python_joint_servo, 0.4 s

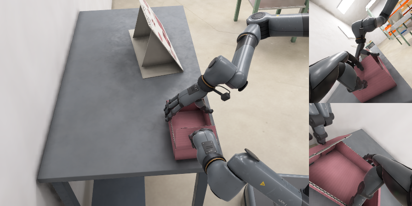R joints 59 44 -66 109 40 -74 66, 593 -22 55, -3 -1 -100, 98 20 -4, 96, tips 17 -34 109, 32 129 110, 6 127 118, -20 128 111. L joints 15 32 -1 111 90 -71 -48, 556 131 96, 21 -52 -83, -24 79 -56, 18, tips 17 -22 124, 25 -68 125, 6 -44 75, -13 -40 67. Torso joints 630. Base. Camera 632 671 845, 9 -69 -72, -100 -9 -3
right.servo_j([1.035, 0.774, -1.154, 1.899, 0.694, -1.289, 1.156])
right.gripper.move(0.096)
right.move_thumb(0.017, -0.034, 0.109)
right.move_index(0.032, 0.129, 0.110)
right.move_middle(0.006, 0.127, 0.118)
right.move_ring(-0.020, 0.128, 0.111)
left.servo_j([0.264, 0.553, -0.015, 1.937, 1.569, -1.237, -0.844])
left.gripper.move(0.018)
left.move_thumb(0.017, -0.022, 0.124)
left.move_index(0.025, -0.068, 0.125)
left.move_middle(0.006, -0.044, 0.075)
left.move_ring(-0.013, -0.040, 0.067)
torso.move(0.630)
base.move(0.000, 0.000, 0.000)

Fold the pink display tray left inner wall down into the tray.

right.servo_j([1.027, 0.772, -1.161, 1.894, 0.692, -1.282, 1.158])
right.move_thumb(0.017, -0.030, 0.112)
right.move_index(0.031, 0.125, 0.112)
right.move_middle(0.006, 0.124, 0.120)
right.move_ring(-0.020, 0.124, 0.114)
left.servo_j([0.228, 0.524, -0.064, 1.956, 1.489, -1.163, -0.878])
left.gripper.move(0.020)
left.move_index(0.025, -0.072, 0.126)
left.move_ring(-0.013, -0.041, 0.067)
